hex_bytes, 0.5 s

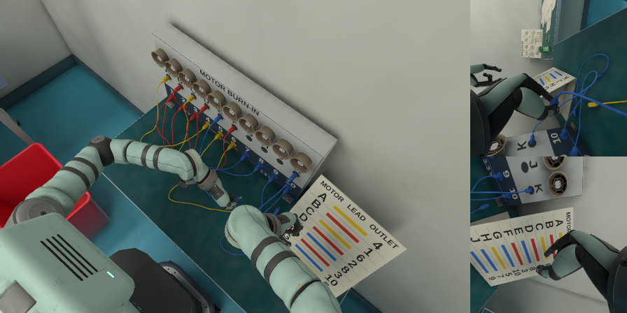R 177 772 162, 42 82 -39, 68 0 73, 12, tips 13 22 104, 13 57 105, 6 36 62. L 30 912 308, 54 82 19, -47 11 87, 2, tips 13 -29 104, 13 -49 105, 6 -37 53. Base. Camera 1075, 3 89 45, 100 -4 0

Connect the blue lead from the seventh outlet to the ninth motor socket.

800800800800800800D848008008008008008008008008005608138F07CA78B52DFE98107937CC8158707CE800800800800800800
